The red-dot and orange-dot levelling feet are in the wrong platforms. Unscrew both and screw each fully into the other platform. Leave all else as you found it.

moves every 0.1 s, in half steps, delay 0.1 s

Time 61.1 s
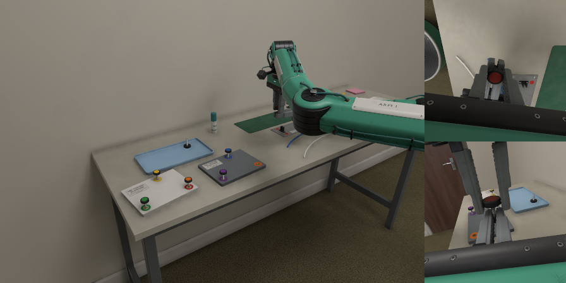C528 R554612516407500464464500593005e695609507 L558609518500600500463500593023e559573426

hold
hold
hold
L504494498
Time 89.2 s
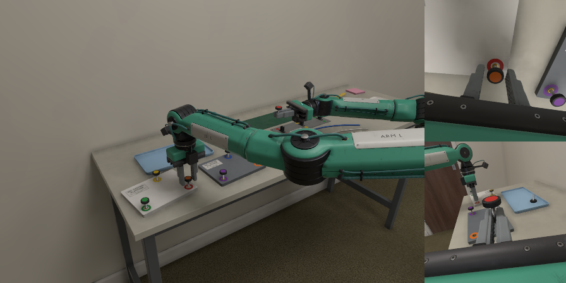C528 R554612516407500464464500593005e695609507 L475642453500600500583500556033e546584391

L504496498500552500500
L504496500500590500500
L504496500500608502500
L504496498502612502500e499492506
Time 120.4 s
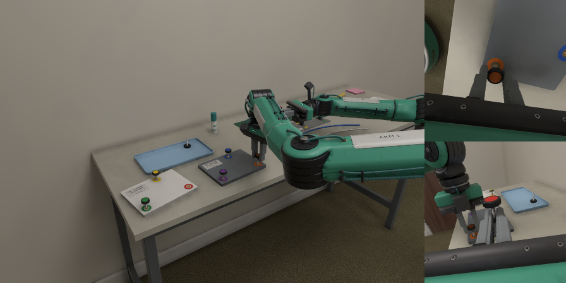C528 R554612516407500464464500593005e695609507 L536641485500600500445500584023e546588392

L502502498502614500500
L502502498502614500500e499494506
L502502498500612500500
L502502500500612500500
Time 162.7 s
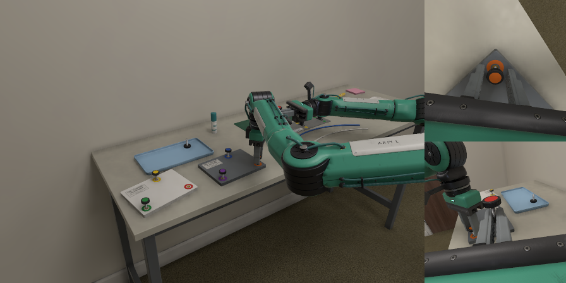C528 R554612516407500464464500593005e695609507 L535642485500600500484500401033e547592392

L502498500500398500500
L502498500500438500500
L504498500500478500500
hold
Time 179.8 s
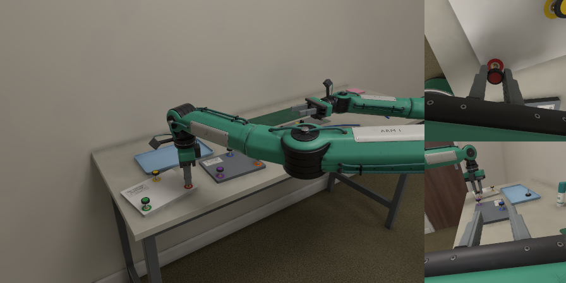C528 R575612524407500464464499593040e717612517 L474641454500600500504500600023e546581393

L504500498502604500500
L504500498500564500500
L504500498500524500500
hold
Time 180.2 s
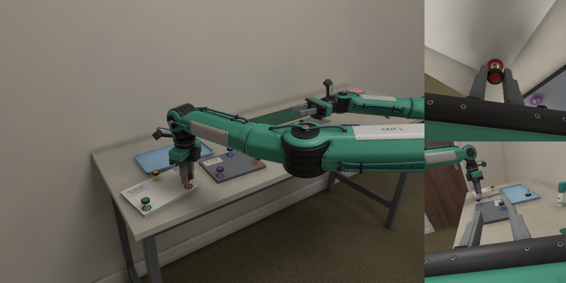C528 R575612524407500464464499593040e717612517 L474641454500600500551500586023e546581393

hold
L504500498500494500510
L504500498500484500500
L504498498500448500500
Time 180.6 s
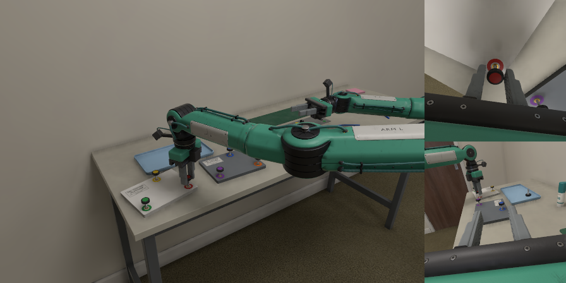C528 R575612524407500464464499593040e717612517 L474641454500600500550500587033e546581393

L504494498500410500500
L506494499500390500500
L506496499500388500500e501500512
L504498498500388500500
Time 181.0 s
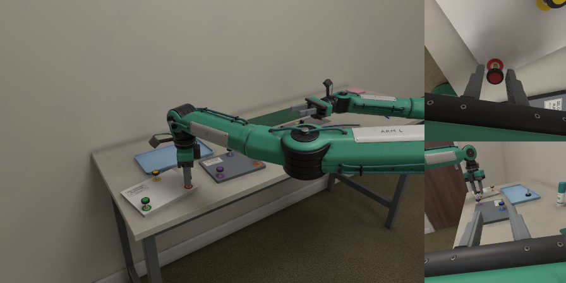C528 R575612524407500464464499593040e717612517 L474641454500600500476500597033e546582392

L502496498500388500500
L504496498500388500500
L504496498500390500500e503496512
L504496498500390500500
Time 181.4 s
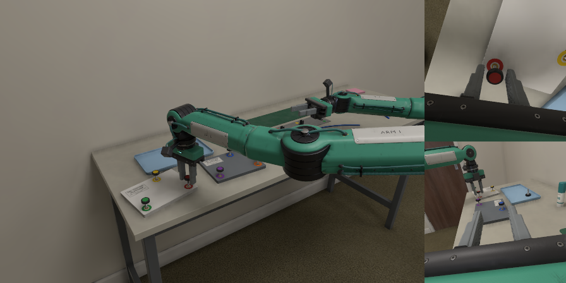C528 R575612524407500464464499593040e717612517 L474641454500600500412500547033e545582392

L504494498500388498500
L504498498500388498500
L504496498498388500500
L504496498498388500500
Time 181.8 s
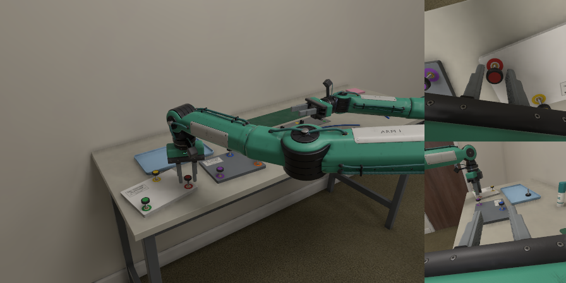C528 R575612524407500464464499593040e717612517 L474641454500600500403500476033e546582393

L504496498500390500500e500498514
L504496498500390500500
L504494498500388500500
L506496499500388500500
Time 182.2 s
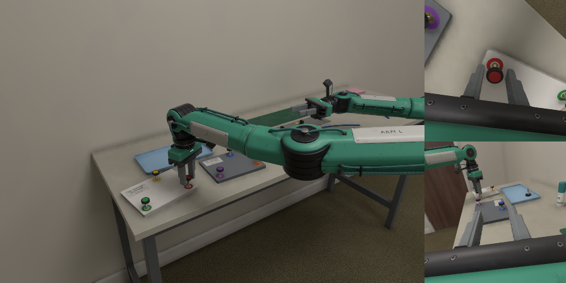C528 R575612524407500464464499593040e717612517 L474641454500600500452500412033e546582393

L504498498500388500500
L504498498500388500500
L504496498500390500500e503498512
L504496498500390500500
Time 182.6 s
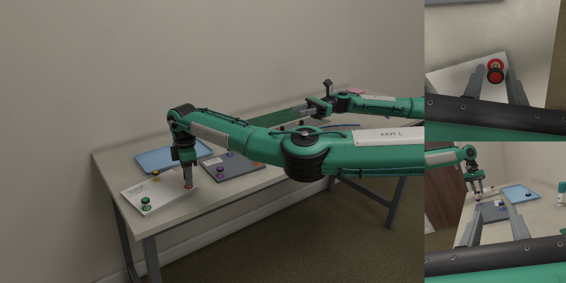C528 R575612524407500464464499593040e717612517 L474641454500600500533500406033e546584393

L502496498500388500500
L504498498500388500500
L504496498500388500500
L504496498500388500500e503498510
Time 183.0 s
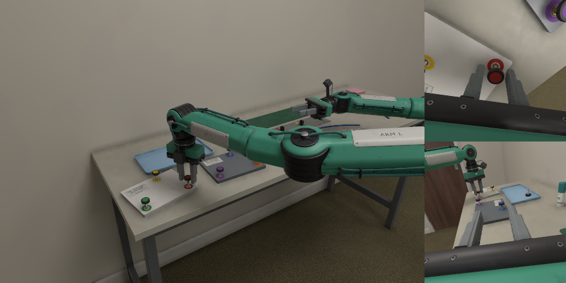C528 R575612524407500464464499593040e717612517 L474641454500600500592500462033e546584393

L504496498500390500500
L504494496500388500500
L504496498500396500495
L502498498500438500500
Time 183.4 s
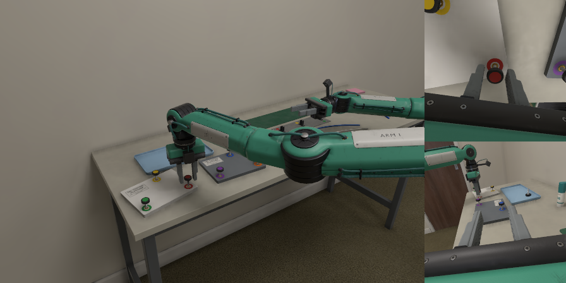C528 R575612524407500464464499593040e717612517 L474641454500600500586500550033e546585393

L504498498500492500500
L504496498500548500495
L504496498500590502500
L504496498500608502495e501492508
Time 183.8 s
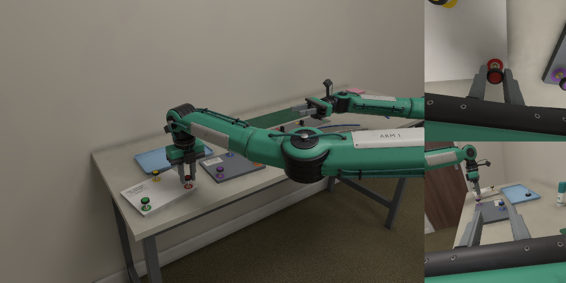C528 R575612524407500464464499593040e717612517 L474641454500600500593500536024e546585394

L504496498500612500500
L504496498502612500495
L504496498502614500500
L504496498500612500500
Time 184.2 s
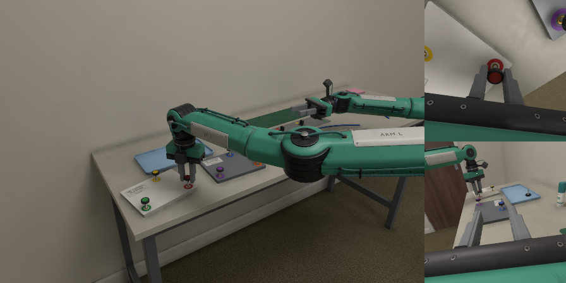C528 R575612524407500464464499593040e717612517 L474641454500600500589500454023e546584393

L504496498500610502500
L504496498502612500500e503492506
L504496498502612500500
L504496498502610502500
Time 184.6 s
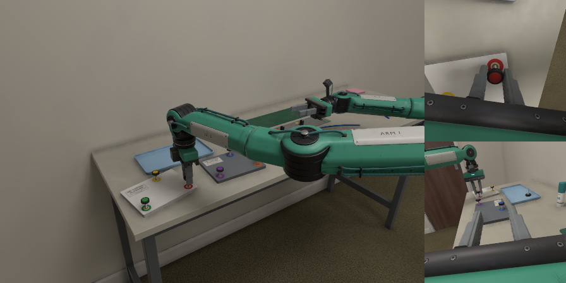C528 R575612524407500464464499593040e717612517 L474641454500600500516500401023e546583393

L504496500502612502500
L504496500500612500500
L504496500500612500500
L504496498502610500500e501494510
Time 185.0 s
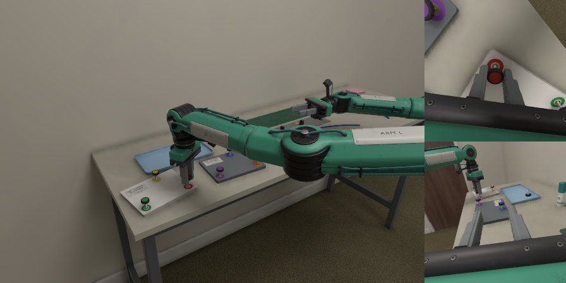C528 R575612524407500464464499593040e717612517 L474641454500600500446500416023e546583393

L504496498502610500500
L504496498500612500500
L504496498500612500500
L504496498502612500500
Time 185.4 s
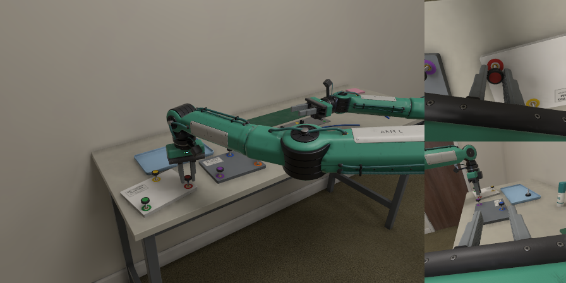C528 R575612524407500464464499593040e717612517 L474641454500600500401500484023e546582393

L504496498502612500500
L506496499500612502500e501494510
L506496499500612502500
L504496498502612500500
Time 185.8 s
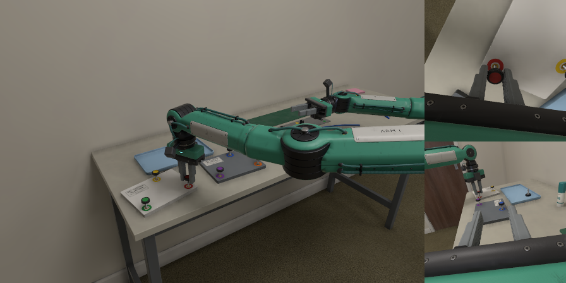C528 R575612524407500464464499593040e717612517 L474641454500600499422500563023e546582393

L504496498502610500500
L504496498502612502500
L504496498502612502500
L504496498502612500500e503494510
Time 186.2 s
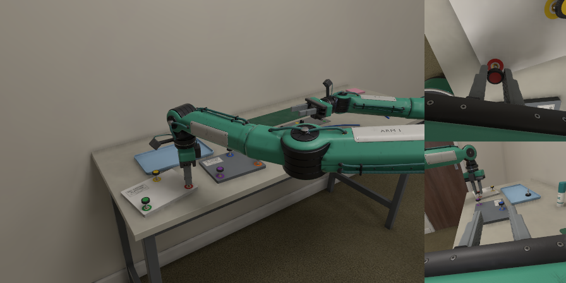C528 R575612524407500464464499593040e717612517 L474641454500600500494500600023e546582393

L502496498502604500500
L502496498502566500500
hold
hold
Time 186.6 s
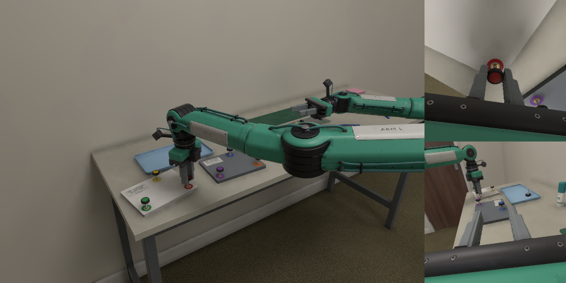C528 R575612524407500464464499593040e717612517 L474641454500600500552500586023e545581393

hold
L504496498500496500510
L504496498500486500500
L504496498502448500500
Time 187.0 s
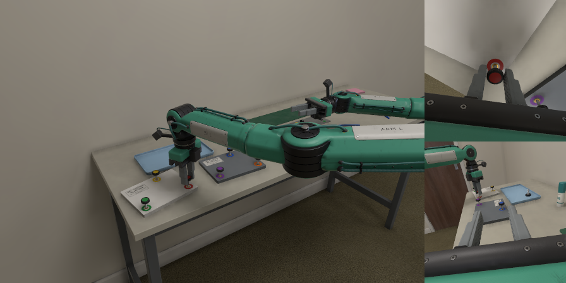C528 R575612524407500464464499593040e717612517 L474641454500600499548500588033e546581393

L504496498500410500500
L504496498500392500500
L506496501500388500500
L504498498500388500500e500498514
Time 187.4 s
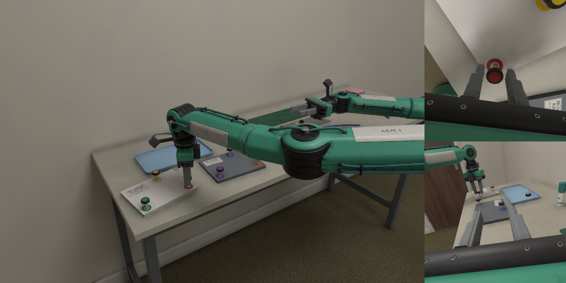C528 R575612524407500464464499593040e717612517 L474641454500600500486500599033e546582393

L504498498498388500500
L504496498498388500500
L504496498500390500500
L504496496500390500500
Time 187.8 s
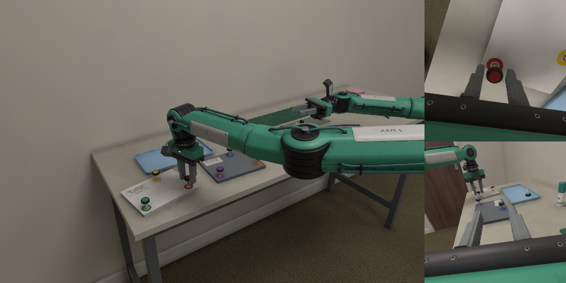C528 R575612524407500464464499593040e717612517 L474641454500600500417500556033e546582393

L504498496500388500500
L504496498500388500500e500496516
L504496498500388500500
L504494498500388500500
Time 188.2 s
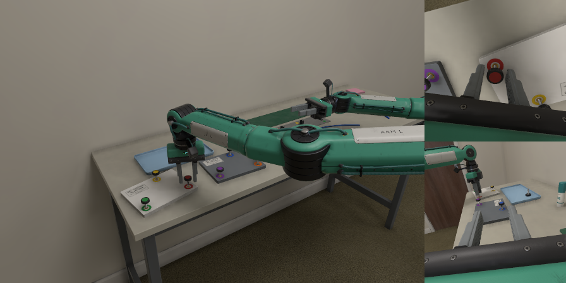C528 R575612524407500464464499593040e717612517 L474641454500600500403500476033e546582392

L504498498500390498500
L504498500500390498500
L504498498500388500500
L504496498500388500500e503498506
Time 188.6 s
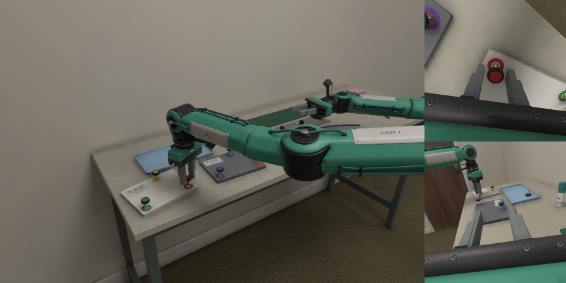C528 R575612524407500464464499593040e717612517 L474641454500600500452500412033e546583393

L504496496500388500500
L504494498500388500500
L504496498500388500500
L504498498500390500500
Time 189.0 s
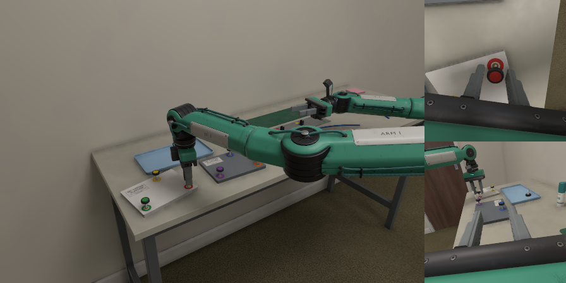C528 R575612524407500464464499593040e717612517 L474641454500600500534500406033e546583392

L504498498500390500500
L504496498500388500500e502496514
L504496500500388500500
L504496498500388500500
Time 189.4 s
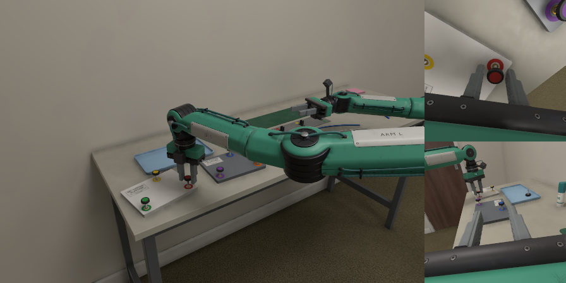C528 R575612524407500464464499593040e717612517 L474641454500600500596500471033e546583393

L504498498500390498500
L502496498500390500500
L504496498500396500495
L506496499500438500500
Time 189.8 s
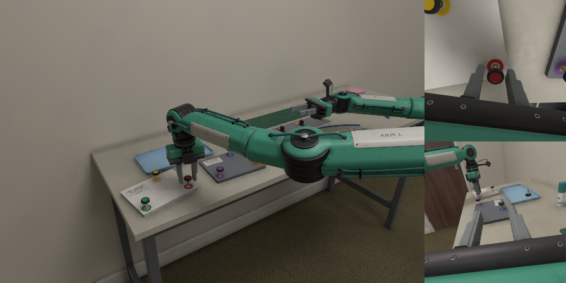C528 R575612524407500464464499593040e717612517 L474641454500600500591500541032e546584393

L504498496500490500495
L504498498500548500500e501492512
L504498498500590502495
L504496498500608502500
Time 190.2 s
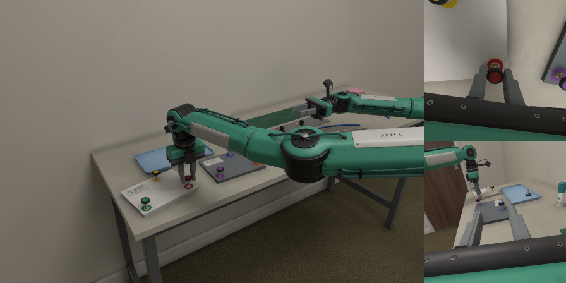C528 R575612524407500464464499593040e717612517 L474641454500600500594500535024e546584393

L504496498500612500495
L504496498500612500500
L502496498502612502500
L502496498502612500500e503492512
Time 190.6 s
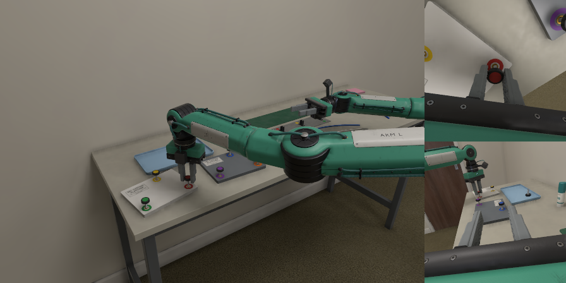C528 R575612524407500464464499593040e717612517 L475641454500600500589500454024e546584393

L504496498500612500500
L504498498500612502500
L504496498502612502500
L504496498502612500500
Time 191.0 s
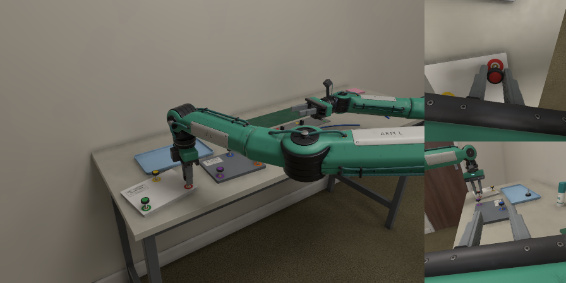C528 R575612524407500464464499593040e717612517 L474641454500600500525500403024e546583393

L504496498502612500500
L504498500502610500500e503492512
L504498500502610500500
L504496500500612502500
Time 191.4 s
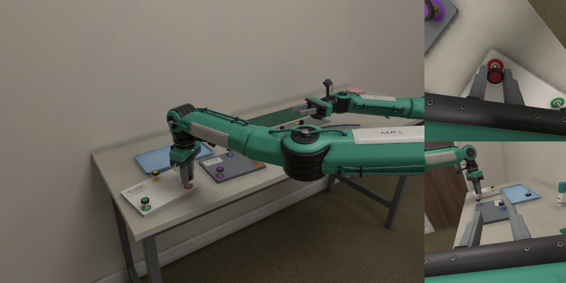C528 R575612524407500464464499593040e717612517 L474641454500600500446500416024e546583392

L504496500500612500500
L504496498502612500500
L504496498502612502500
L504498496500612500500
